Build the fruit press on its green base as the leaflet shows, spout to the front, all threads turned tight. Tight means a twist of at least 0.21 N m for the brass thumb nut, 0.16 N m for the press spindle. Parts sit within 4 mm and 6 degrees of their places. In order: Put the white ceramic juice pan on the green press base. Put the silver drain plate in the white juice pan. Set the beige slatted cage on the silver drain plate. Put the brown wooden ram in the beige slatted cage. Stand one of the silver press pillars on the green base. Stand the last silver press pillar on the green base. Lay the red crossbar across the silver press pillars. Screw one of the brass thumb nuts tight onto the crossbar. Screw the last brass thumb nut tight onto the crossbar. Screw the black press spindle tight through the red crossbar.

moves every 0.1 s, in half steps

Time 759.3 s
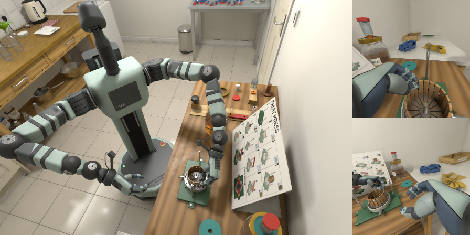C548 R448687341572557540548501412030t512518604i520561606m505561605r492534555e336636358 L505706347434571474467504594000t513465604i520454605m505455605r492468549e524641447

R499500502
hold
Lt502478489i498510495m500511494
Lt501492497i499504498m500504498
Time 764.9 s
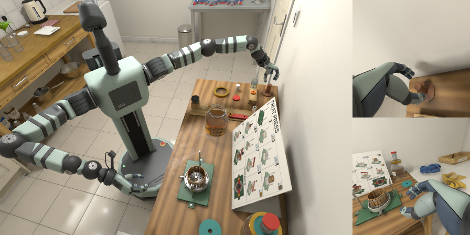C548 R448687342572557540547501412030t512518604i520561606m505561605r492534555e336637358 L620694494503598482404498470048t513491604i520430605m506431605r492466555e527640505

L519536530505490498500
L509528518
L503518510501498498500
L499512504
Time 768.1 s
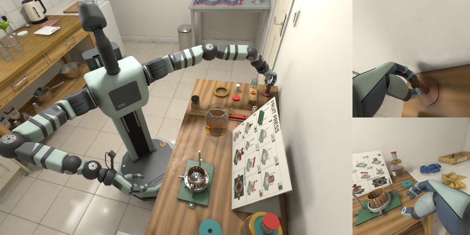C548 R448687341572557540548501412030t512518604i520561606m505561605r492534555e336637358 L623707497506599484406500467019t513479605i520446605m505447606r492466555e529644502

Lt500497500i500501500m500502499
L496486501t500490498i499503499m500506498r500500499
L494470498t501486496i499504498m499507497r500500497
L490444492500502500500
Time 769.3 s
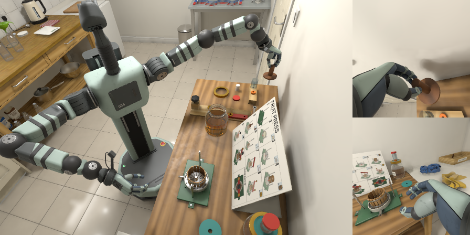C548 R448687341572557540548502412030t512518604i520561606m505561605r492534555e336637358 L613661485504599483402500478016t513477604i520447605m505449606r492465549e525627504

L471398473500510500500
L471400473500508500500r500499498
L471406473499508502500
L475420474499508502500
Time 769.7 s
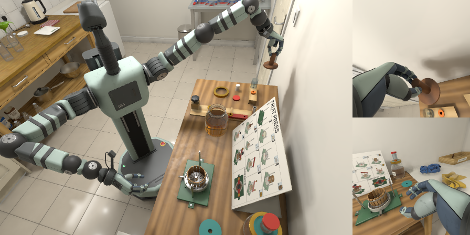C548 R448687342572557540548501412030t512518604i520561606m505561605r492534555e336637358 L608643480502599483401500484016t513477604i520447605m505449606r492464547e522613490

L481434476501506498500t501485496m500508497r500499500
L483440483501504498500
L479438482498506499500
L467424472498508499500
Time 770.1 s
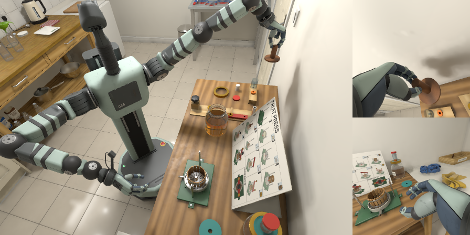C548 R448687341572557540548502412030t512518604i520561606m505561605r492534555e336637358 L604629475503599483401501489016t513477604i520447605m505449606r491464547e518606479

L457416460500510500500
L450420449499510502500
L444430440499510502500
L439444437500510500500
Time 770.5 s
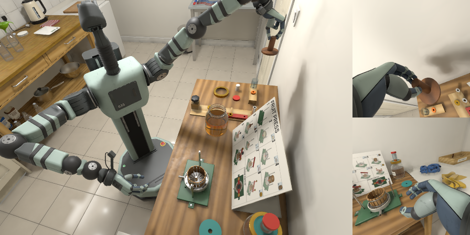C548 R448687341572557540548502412030t512518604i520561606m505561605r492534555e336637358 L593610462500599483400500497016t513477604i520447605m505449606r491464547e511598474

L435456431500510500500e466472469
L432470428500510500500e466474477
L431486423499510502500e459466509
L430494423499510502500e453462537
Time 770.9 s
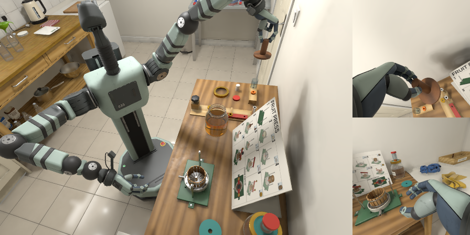C548 R448687341572557540548502412030t512518604i520561606m505561605r492534555e336636358 L578605445499599483400499504016t513477604i520447605m505449606r491464547e502590471

L426494426500510500500e453468539
L427496424501510498500t501483495i499509497m499509496e456474523
L428498420500510500500e458476505
L431500419500508500500e460482493
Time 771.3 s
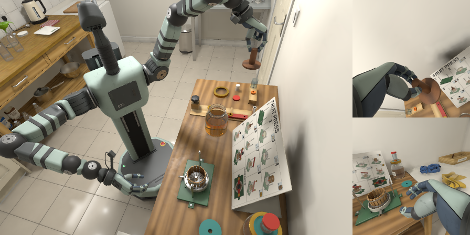C548 R448687341572557540548501412030t512518604i520561606m505561605r492534555e336636358 L565605430498599483401500511016t513477604i520447605m505449606r491464547e492583477

L432500421500508500500e468488482
L431500423499510502500e475492474
L431500425499510502500e477494469
L431500423500508500500e475498462
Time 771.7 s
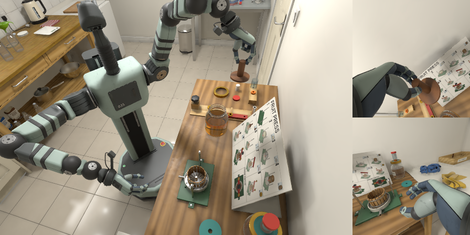C548 R448687341572557540548502412030t512518604i520561606m505561605r492534555e336636358 L548605410497599484402500518016t513477604i520447605m504450606r491464547e485581472

L431502423498508499500
L431508423497510501500
L433518426499510502500
L436532429500510500500
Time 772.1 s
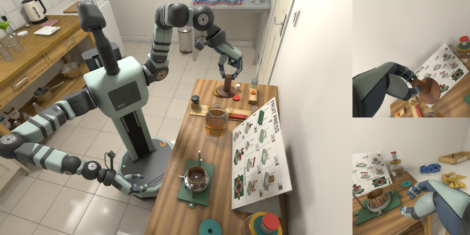C548 R448687341572557540548502412030t512518604i520561606m505561605r492534555e336637358 L533608393496599484403500525016t513477604i520447605m504450606r491464547e481580465

L441544433500510500500
L447556439500510500500
L451568445500510500500
L456576451498512499500
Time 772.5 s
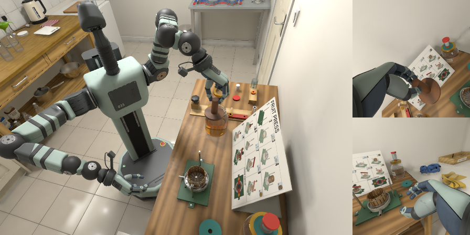C548 R448687341572557540548502412030t512518604i520561606m505561605r492534555e336637358 L521622379495599485405500532016t513477604i520447605m504450606r491464547e481582460

L460582456498510499500e534520480
L467586461499510502500
L470590464499510502500
L469592466500508500500
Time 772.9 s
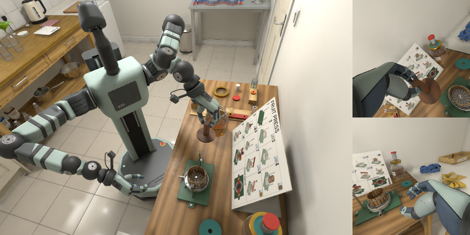C548 R448687341572557540548502412030t512518604i520561606m505561605r492534555e336637358 L513642370493599485408500539016t513477604i520447605m504450606r491464547e488586456

L475574474500506500500
L487536489
L497508501
hold
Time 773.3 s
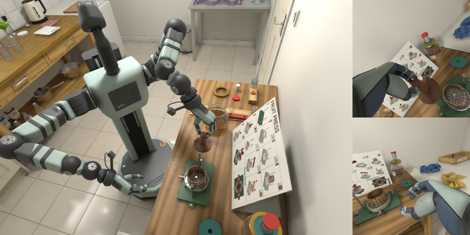C548 R448687341572557540548502412030t512518604i520561606m505561605r492534555e336637358 L510649367493599485409500541016t513477604i520447605m504450606r491464547e489588452

hold
hold
hold
L505500504
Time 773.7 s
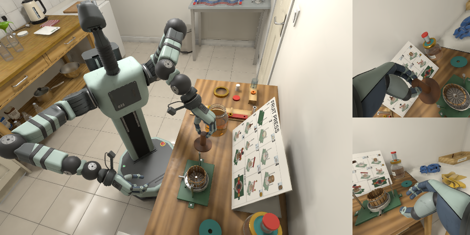C548 R448687341572557540548502412030t512518604i520561606m505561605r492534555e336637358 L510649367493599485409500541016t513477604i520447605m504450606r491464547e490588452

hold
hold
L502498505
hold
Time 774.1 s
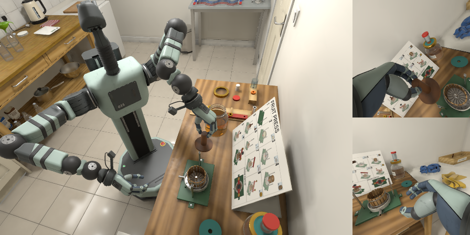C548 R448687341572557540548502412030t512518604i520561606m505561605r492534555e336637358 L511649368493599485409500541016t513477604i520447605m504450606r491464547e490589452

hold
L488538487498504499500
L474578470498508499500
L470596464500510500500
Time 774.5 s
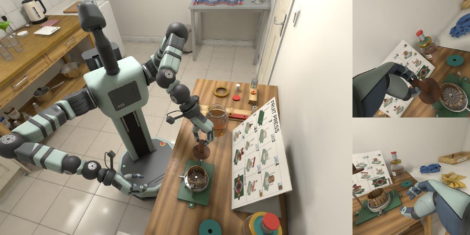C548 R448687341572557540547501412030t512518604i520561606m505561605r492534555e336637358 L507660363492599485411500545016t513477604i520447605m504450606r491464547e491591448

L469594466500510500500
L472586471500508500500
L476576477500506500500
L486560485498504499500
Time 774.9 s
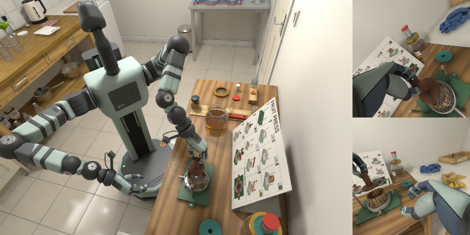C548 R448687341572557540548502412030t512518604i520561606m505561605r492534555e336637358 L502679357491599486413500550016t513477604i520447605m504450606r491464547e491598438

L494542494t500483495i498510497
L496528499500502500500
L497518501
L499510502
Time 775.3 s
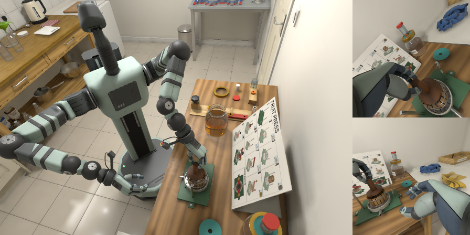C548 R448687341572557540548502412030t512518604i520561606m505561605r492534555e336637358 L501685356491599485414500551016t512477604i520447605m504450606r491464547e492602434

L501506503
hold
L501502504
hold
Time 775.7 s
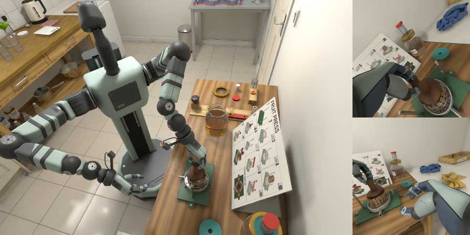C548 R448687341572557540548502412030t512518604i520561606m505561605r492534555e336637358 L501686356491599485414500551016t512477604i520447605m504450606r491464547e492602434

hold
L501498503
hold
hold
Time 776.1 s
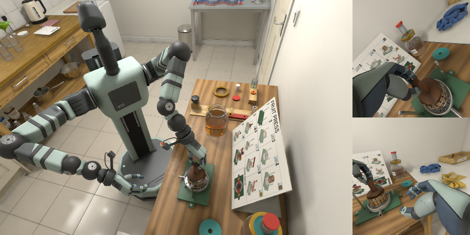C548 R448687341572557540548502412030t512518604i520561606m505561605r492534555e336637358 L501686356491599485414500551016t512477604i520447605m504450606r491464547e492602434

L499500502503500497500
L499500502505500493500
L497500501505500493500
L499500502505500493500
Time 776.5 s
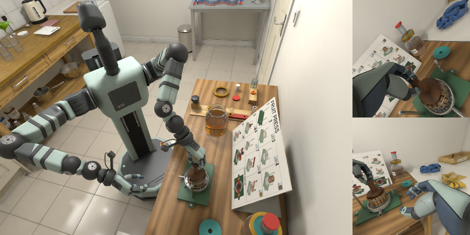C548 R448687341572557540548502412030t512518604i520561606m505561605r492534555e336637358 L501686356496599489414502551016t512477604i520447605m504450606r491464547e490603432

L501500503
L501502503e503510492
L501504503e506510494
L501506503500500500500
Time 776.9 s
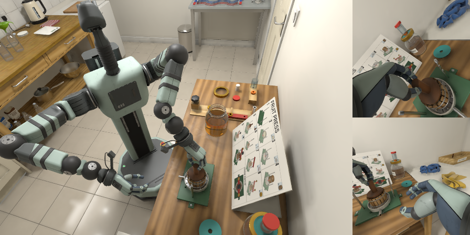C548 R448687341572557540548502412030t512518604i520561606m505561605r492534555e336637358 L501687356497599489414503551016t512477604i520447605m504450606r491464547e489604431

L499506502
L499510504
L501510504
L501510503
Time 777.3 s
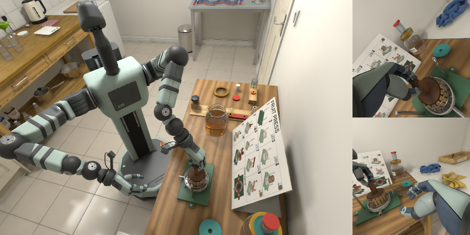C548 R448687341572557540548502412030t512518604i520561606m505561605r492534555e336636358 L501689356497599490414503551016t512477604i520447605m504450606r491464547e489604430

L501506503
hold
Lt502483495
hold
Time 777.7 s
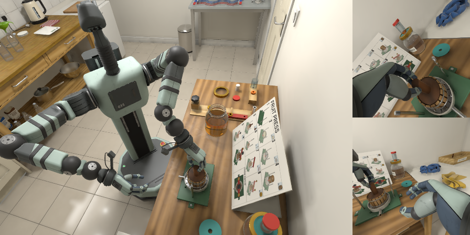C548 R448687341572557540548502412030t512518604i520561606m505561605r492534555e336636358 L501690356497599490414503551016t512477604i520447605m504450606r491464547e490605430

hold
L501504503
L501514503
L499526504
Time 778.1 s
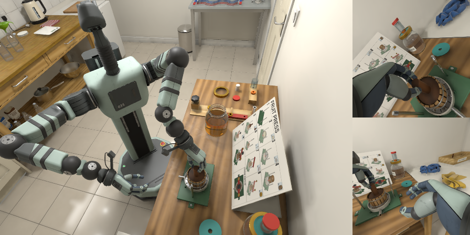C548 R448687341572557540548502412030t512518604i520561606m505561605r492534555e336636358 L501692356497599489414503551016t512477604i520447605m504450606r491464547e490606429

L499536504
L499540502
L501536503
L501528504
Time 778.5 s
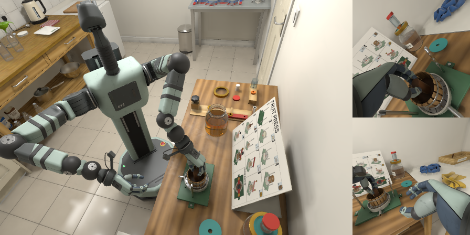C548 R448687341572557540548502412030t512518604i520561606m505561605r492534555e336636358 L501701356497599490414503551016t512477604i520447605m504450606r491464547e490610426

L501520504
L501510503
L499502502
hold
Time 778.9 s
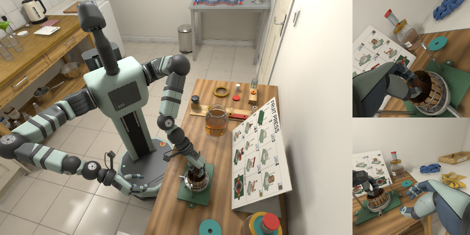C548 R448687341572557540548501412030t512518604i520561606m505561605r492534555e336636358 L501703356497599490414503551016t512477604i520447605m504450606r491464547e491612425

hold
hold
hold
hold
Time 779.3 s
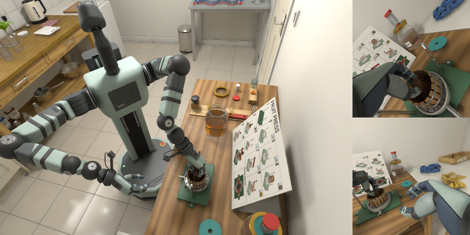C548 R448687341572557540548501412030t512518604i520561606m505561605r492534555e336636358 L501703356497599490414503551016t512477604i520447605m504450606r491464547e490612425

hold
hold
Lt501490498i499506498m500505498
L499498504t500498500i500501500m500501500
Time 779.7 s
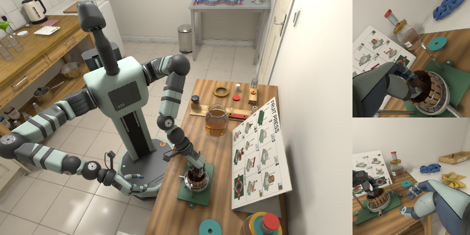C548 R448687341572557540548502412030t512518604i520561606m505561605r492534555e336636358 L501703356497599490414503551016t512477605i520447605m504450606r491464547e490612425

Lt500501500i500499500m500499500
L501496503
L501486503t500501500i500499500m500499500
L500470506i500499500m500499500
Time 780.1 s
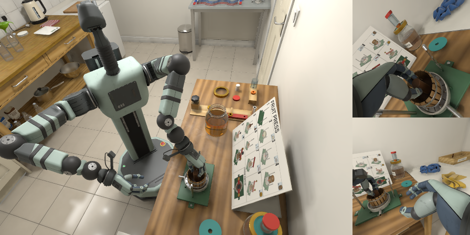C548 R448687341572557540548502412030t512518604i520561606m505561605r492534555e336637358 L500701356497599490414502551020t512479605i520445606m504448606r491464547e490611425

L495444515497500501500t500504500i500496500m500496500
L491424526495498502500t500507500i500493500m500490500r500501503
L488414540492498504500t500508500i500491500m500488500r500502505
L486410552492498506500t500505500r500502506
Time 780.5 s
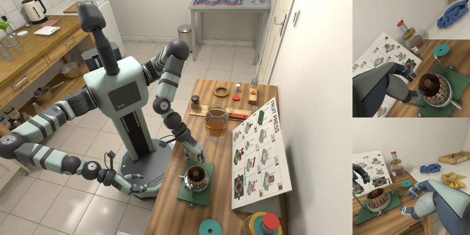C548 R448687341572557540548501412030t512518604i520561606m505561605r492534555e335636358 L498684362495599485413503550035t512486605i520437606m504438606r492465551e491601434

L495414562489496507500t501502500m501495500r500501505e523452580
L510422569487496506500e534462590
L533440577487496506500r500500502
L552456582489496507500
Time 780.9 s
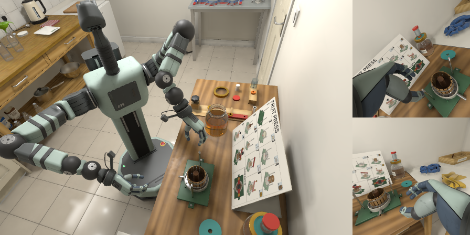C548 R448687341572557540548501412030t512518604i520561606m505561605r492534555e336636358 L502669377491597476412503547039t513487605i520435606m505435606r492466555e498592455

L567474581489498507500
L574488579489498507500
L577496576490498505500
L580500574490498505500e563570605
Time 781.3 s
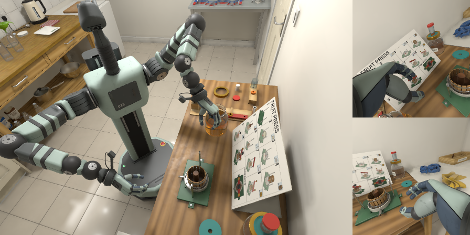C548 R448687341572557540548502412030t512518604i520561606m505561605r492534555e336636358 L519666393487594468411503545039t513487605i520435606m505435606r492466555e511597480

L578500574492496506500e570600603
L580502574492496506500e562620596
L581502573490498505500e546630588
L579502572490498505500e526626577
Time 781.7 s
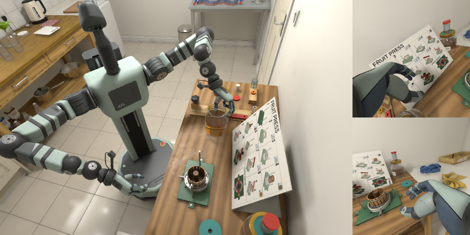C548 R448687341572557540548502412030t512518604i520561606m505561605r492534555e336636358 L536666408484590460410503543039t513487605i520435606m505435606r492466555e524622502

L578502574492496506500e512618563
L576500573492496506500e501604551
L578502574490496505500
L579504572490498505500
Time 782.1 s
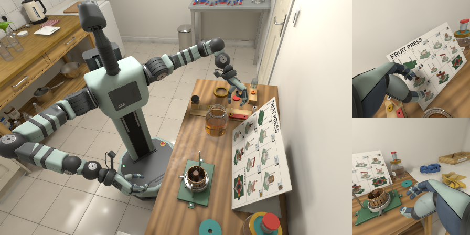C548 R448687341572557540548502412030t512518604i520561606m505561605r492534555e336637358 L554666424481586453409502541039t513487605i520435606m505435606r492466555e524646514

L580508568490498505500
L584514563490496505500e488532521
L585522553490496505500
L587532543490498505500
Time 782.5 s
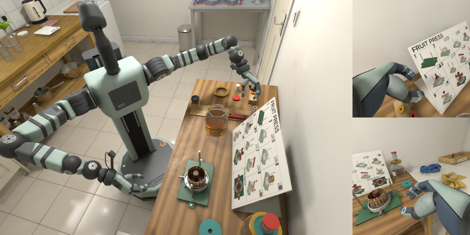C548 R448687341572557540548501412030t512518604i520561606m505561605r492534555e336637358 L573671437478581446408501539039t513487605i520435606m505435606r492466555e521654519

L586544528488498504500
L583554518490496505500
L577558510490496503500
L564554505490496503500
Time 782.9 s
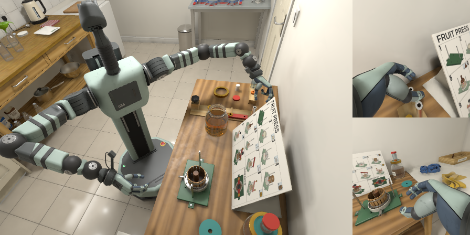C548 R448687341572557540547502412030t512518604i520561606m505561605r492534555e336637358 L591683440476576440407500537039t513487605i520435606m505435606r492466555e523652516

L543546504
L523534502
L508524501498498499500
L502516501
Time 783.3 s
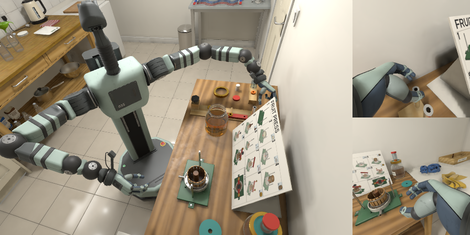C548 R448687341572557540548502412030t512518604i520561606m505561605r492534555e336637358 L596690440476575438407500536039t513487605i520435606m505435606r492466555e524650514

L499510502
L497506501
hold
L496500501
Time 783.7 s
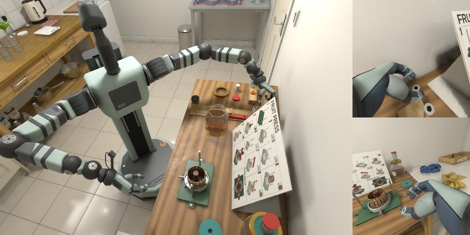C548 R448687341572557540548501412030t512518604i520561606m505561605r492534555e336637358 L597692440476575438407500536039t513487605i520435606m505435606r492466555e524650514

hold
L497498501
hold
hold
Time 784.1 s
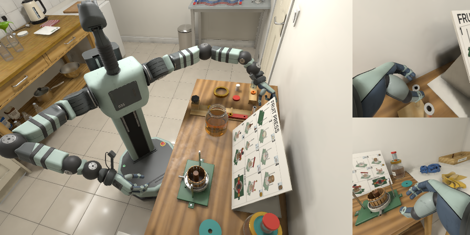C548 R448687341572557540548501412030t512518604i520561606m505561605r492534555e336637358 L597692440476575438407500536039t513487605i520435606m505435606r492466555e524650514

hold
hold
L496496499
L494496498
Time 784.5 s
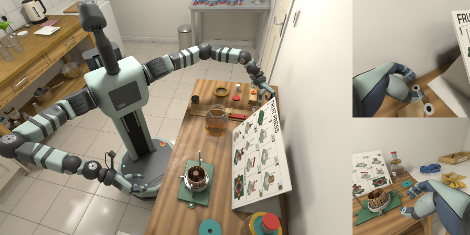C548 R448687341572557540548502412030t512518604i520561606m505561605r492534555e336637358 L597692440476575438407500536039t513487605i520435606m505435606r492466555e524650514

hold
L496496501
hold
hold
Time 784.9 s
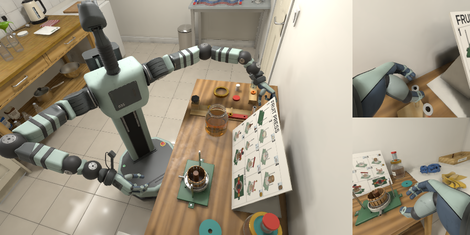C548 R448687341572557540548502412030t512518604i520561606m505561605r492534555e336637358 L596692440476575438407500536039t513487605i520435606m505435606r492466555e524650514

L499508502
L499518502502500501500
L499522502
L497524501
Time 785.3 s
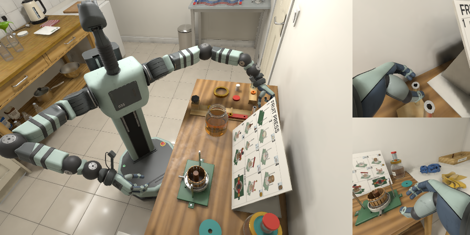C548 R448687341572557540548502412030t512518604i520561606m505561605r492534555e336637358 L597696440476575438407499536039t513487605i520435606m505435606r492466555e525650513

L497528501
L497528501
L497524501
L496518501
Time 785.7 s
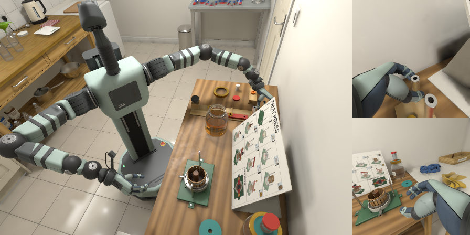C548 R448687341572557540548502412030t512518604i520561606m505561605r492534555e336637358 L597702440476575438407499536039t513487605i520435606m505435606r492466555e525651513

L496510501
hold
hold
hold
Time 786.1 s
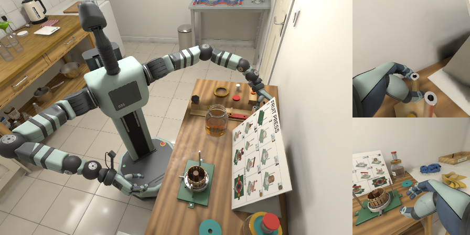C548 R448687341572557540548501412030t512518604i520561606m505561605r492534555e336637358 L596703440476575438407499536039t513487605i520435606m505435606r492466555e525651513

Lt500496500i500504500m500505500
Lt500494500i500506500m500506500
Li500506500m500506500
Lt500495500i500506500m500506500
